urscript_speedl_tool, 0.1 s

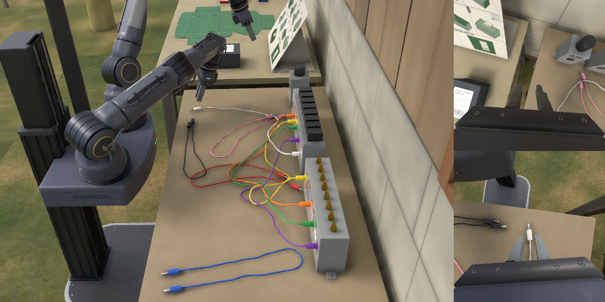R -149 880 1578, -33 94 -7, -19 0 98, 22. L 69 712 1757, 34 94 5, 15 0 -99, 27. Base. Camera 1741, -3 59 81, 100 4 0

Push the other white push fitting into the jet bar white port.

speedl(in_tool([-0.013, -0.001, 0.074, 0.02, 0.01, -0.04]), a=5) # right
rq_move(203) # right
speedl(in_tool([0.000, 0.000, 0.000, 0.00, 0.00, 0.00]), a=5) # left
rq_move(192) # left
set_base([0.000, 0.000, 0.00])
